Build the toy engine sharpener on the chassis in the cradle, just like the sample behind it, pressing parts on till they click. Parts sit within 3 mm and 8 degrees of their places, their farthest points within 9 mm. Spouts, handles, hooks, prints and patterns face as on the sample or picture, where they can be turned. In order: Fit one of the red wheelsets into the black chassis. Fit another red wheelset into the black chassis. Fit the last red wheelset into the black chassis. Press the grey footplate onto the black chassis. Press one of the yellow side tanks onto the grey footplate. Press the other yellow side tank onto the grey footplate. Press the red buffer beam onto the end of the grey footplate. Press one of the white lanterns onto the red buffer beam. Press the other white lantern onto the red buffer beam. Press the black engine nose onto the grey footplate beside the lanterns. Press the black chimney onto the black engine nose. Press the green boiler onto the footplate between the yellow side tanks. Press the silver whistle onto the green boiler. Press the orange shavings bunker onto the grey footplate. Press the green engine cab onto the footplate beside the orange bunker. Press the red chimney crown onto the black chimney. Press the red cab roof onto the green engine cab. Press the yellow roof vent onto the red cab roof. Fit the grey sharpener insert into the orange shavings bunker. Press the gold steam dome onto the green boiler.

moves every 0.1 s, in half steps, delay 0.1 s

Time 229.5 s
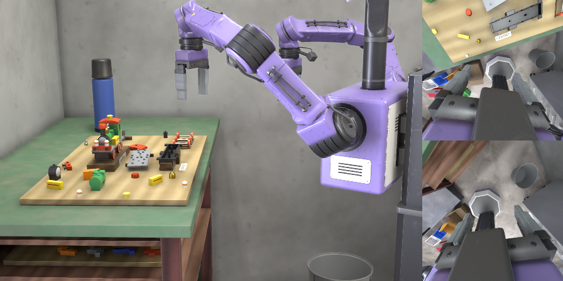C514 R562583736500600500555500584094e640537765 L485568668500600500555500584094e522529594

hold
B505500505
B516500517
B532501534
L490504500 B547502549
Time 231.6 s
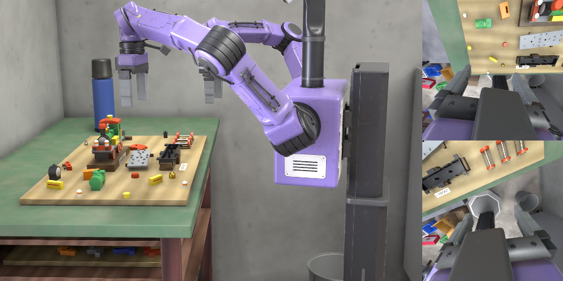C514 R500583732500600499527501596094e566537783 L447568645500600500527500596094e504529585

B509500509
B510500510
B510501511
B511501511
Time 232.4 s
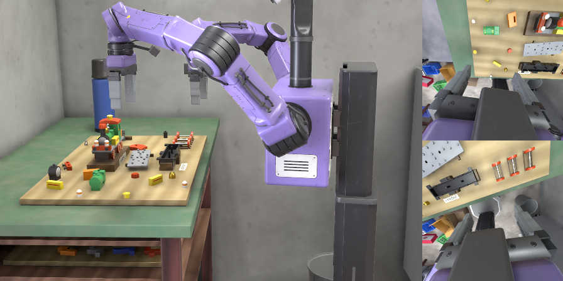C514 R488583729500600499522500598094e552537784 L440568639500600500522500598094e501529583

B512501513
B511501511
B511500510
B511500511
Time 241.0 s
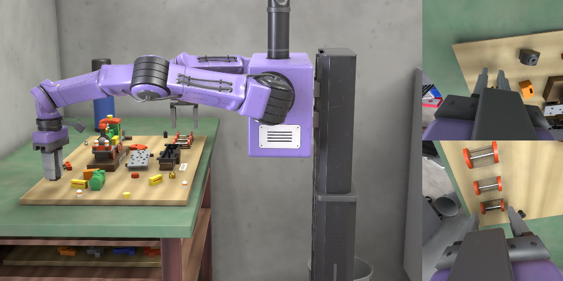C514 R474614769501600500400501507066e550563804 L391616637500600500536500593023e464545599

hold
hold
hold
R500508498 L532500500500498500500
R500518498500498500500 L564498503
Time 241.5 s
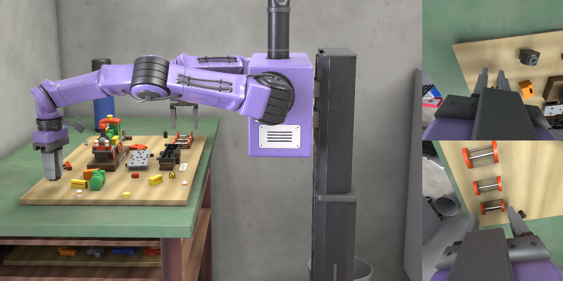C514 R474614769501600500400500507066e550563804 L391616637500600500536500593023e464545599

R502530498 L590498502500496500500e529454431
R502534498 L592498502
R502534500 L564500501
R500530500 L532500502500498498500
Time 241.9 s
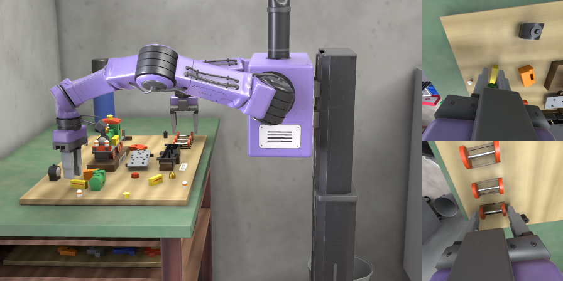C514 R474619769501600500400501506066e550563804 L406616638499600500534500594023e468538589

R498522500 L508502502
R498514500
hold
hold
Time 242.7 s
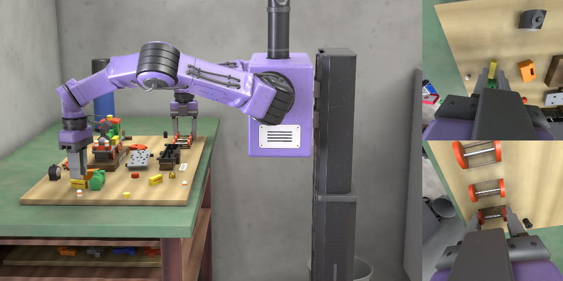C514 R474623769501600500400501506055e550564804 L408616638500600500534500594023e469537587

R500500500500500500490
R500500500500500500490
R500500500500500500490
R500492500
R500478500
R500462500
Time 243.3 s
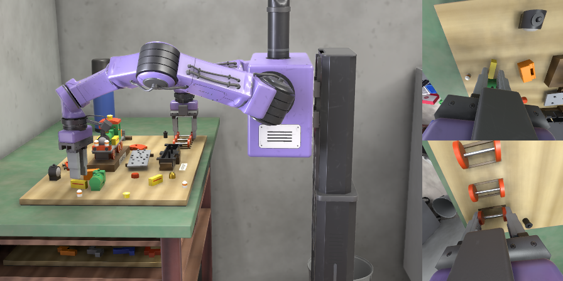C514 R474622769500600500400500506055e550564804 L408617638500600500534500594023e469537587

R500454500
R500452492
R499456478
R494462450
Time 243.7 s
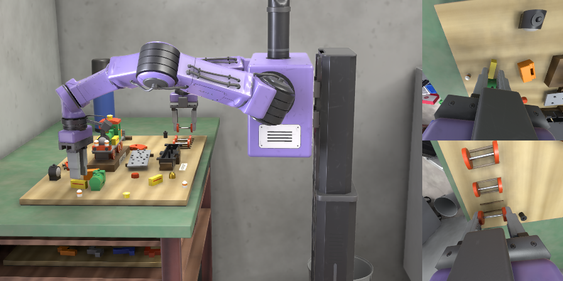C514 R474615769500600500400500507055e550563804 L408616638500600500534500594023e469537587

R488468414
R484476387
R484482373e405440485
R484488369
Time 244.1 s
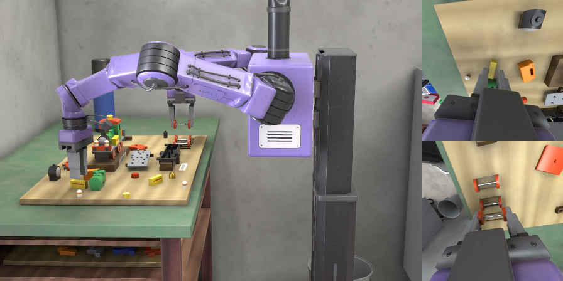C514 R472609754501600501400501506055e541556804 L408616638500600500534500594023e469537587

R483492367
R483496367
R483500367e389446441
R481504367e391454431
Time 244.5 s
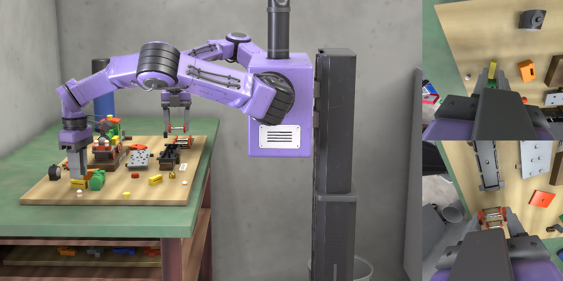C514 R469608731501600501400501506055e522545798 L408616638500600500534500594023e469537587

R482508369e394462423
R484510387e410472424
R488512414e435486441
R493512448
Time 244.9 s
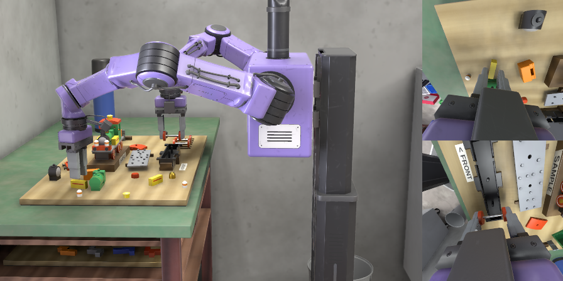C514 R467609709501600501400501506055e504537784 L408617638500600500534500594023e469536587

R497512476
R498510494
R498508500
hold
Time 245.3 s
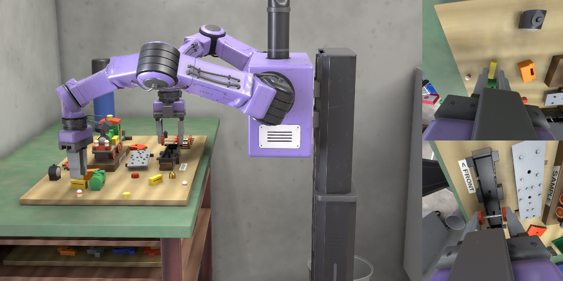C514 R466611705501600500400501507055e499537780 L408616638500600500534500594023e469537587

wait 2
R502500500
hold
L500500500
R500502500
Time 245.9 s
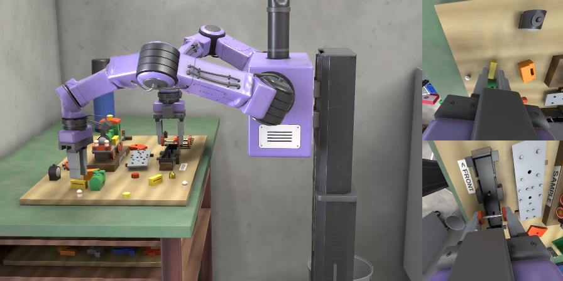C514 R466612705501600500400501506055e499537780 L408616638500600500534500594023e469537587

R500508500
R502518500500502500500
R502528500
R502532502
R500528502
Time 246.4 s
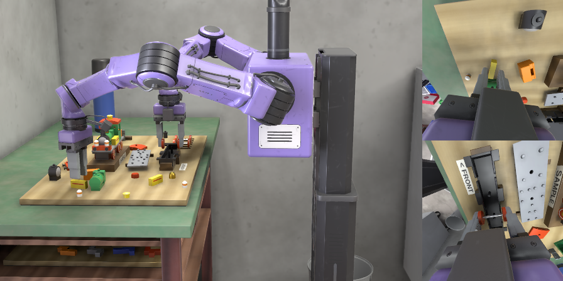C514 R466614705501600500400501507055e498538779 L408617638500600500534500594023e469537587

R500520500
R500516500
R500518500
R500522500
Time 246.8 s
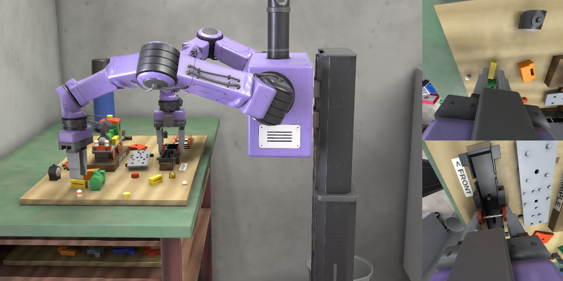C514 R466618705501600500400501507055e497540779 L408617638500600500534500594023e469537587

R500520500
R500516500
R500510500e496512500
hold
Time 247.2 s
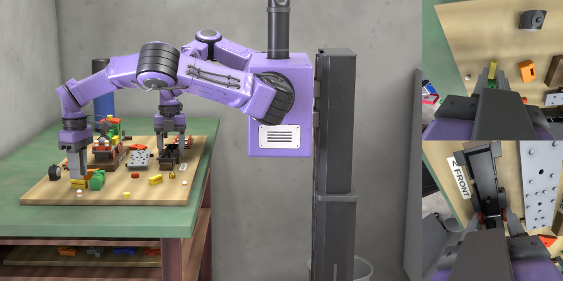C514 R466622705501600500400501507055e496541779 L408617638500600500534500594023e469537587

hold
hold
R500502500500500500510
R500498500500500500505
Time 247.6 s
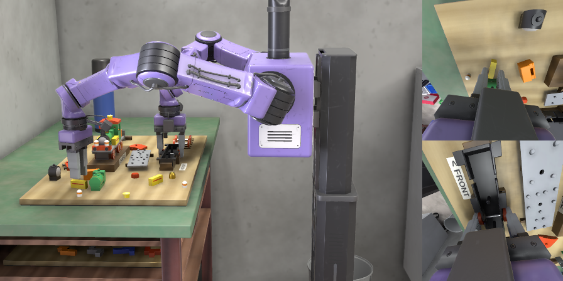C514 R466622705501600500400501507055e496542779 L408616638500600500534500594023e469537587

R500484500
R500464500
R500448500
R502442502
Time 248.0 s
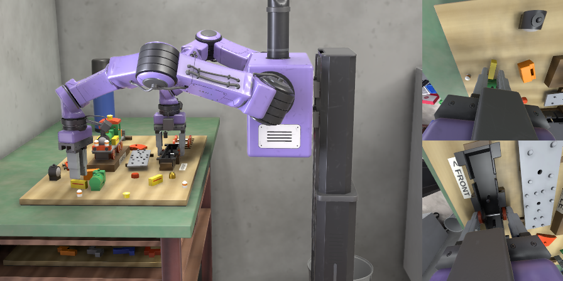C514 R466620705501600500400501507060e496541779 L408617638500600500534500594023e469537587

R503448514
R506458532e533494528
R509472566e555512551
R515482595500500500506e578526570
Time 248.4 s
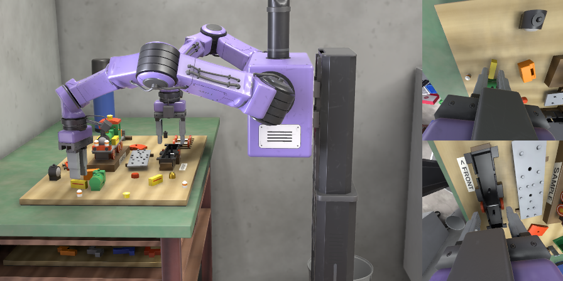C514 R466611707500600500400500507060e501537781 L408617638500600500534500594023e469537587

R518492617e596536577
R520500625
R520506627
R520510625
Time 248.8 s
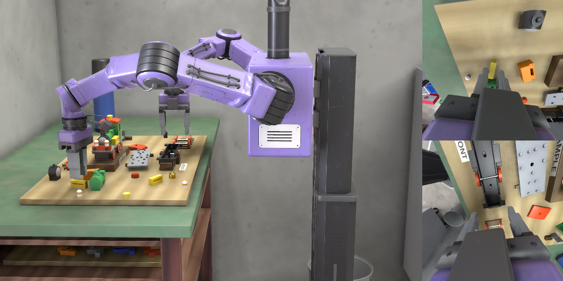C514 R469608725500600499400500507066e516542794 L408616638500600500534500594023e469536587

R520512625
R518516619
R515518597
R509518568
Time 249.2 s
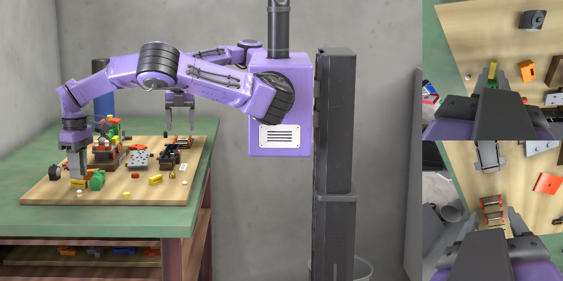C514 R472610747500600499400500507066e535553803 L408617638500600500534500594023e469537587

R504516536
R501514514
R500510502
hold
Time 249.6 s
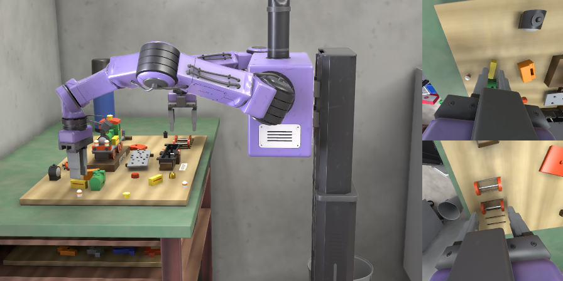C514 R473613756500600499400500507066e542558804 L408617638500600500534500594023e469536587

hold
hold
R502510500
R500520498500498500500
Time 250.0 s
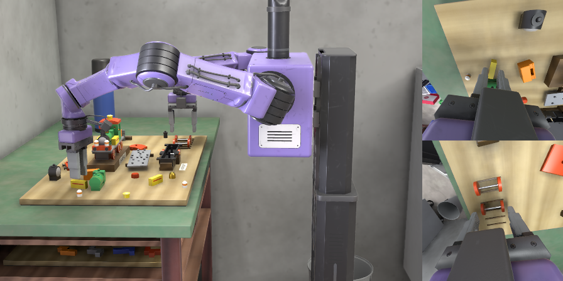C514 R473614756500600500400500507066e542558804 L408617638500600500534500594023e469536587

R500532498
R500538500
R500536500
R502532500
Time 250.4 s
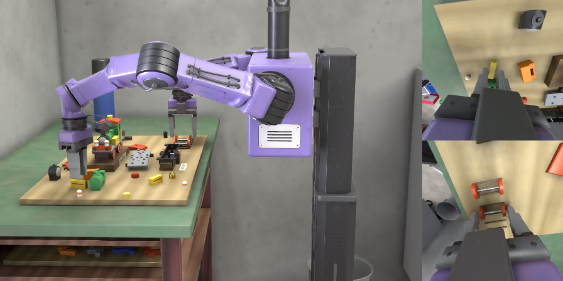C514 R473619756500600500400500506066e542558804 L408617638500600500534500594023e469536587

R500520500
R500512500
hold
hold
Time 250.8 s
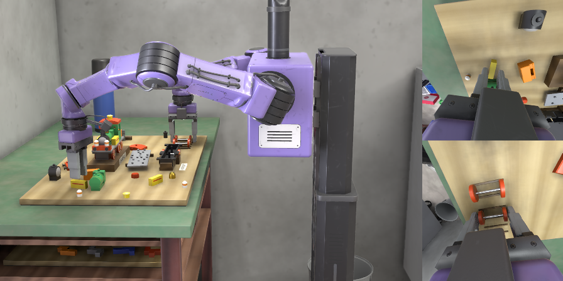C514 R473623756500600500400500506066e541559804 L408617638500600500534500594023e469536587

hold
R500500500500500500460
R500500500500500500460
R500500500500500500460
R500500500500500500490
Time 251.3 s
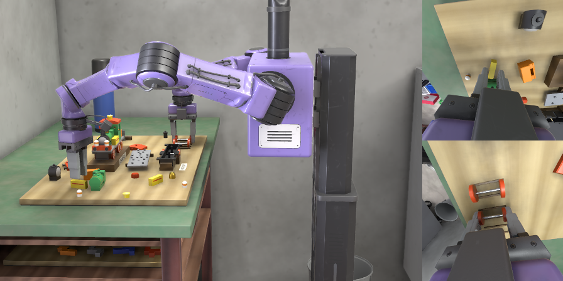C514 R473623756500600500400500506055e541559804 L408617638500600500534500594023e469536587

R500492500500500500490
R500478500500500500490
R500464500
R500454500
R500452492
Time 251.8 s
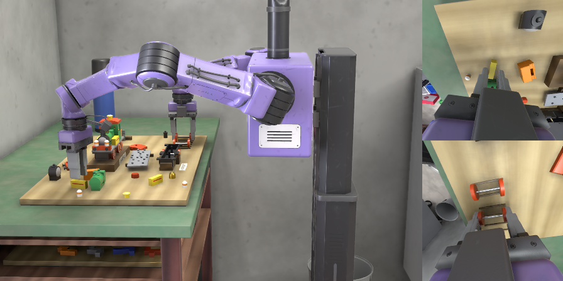C514 R473620756500600500400500506055e542558804 L408617638500600500534500594023e469536587

R497454478
R491462448
R486472415e425454484
R480482385e401442473
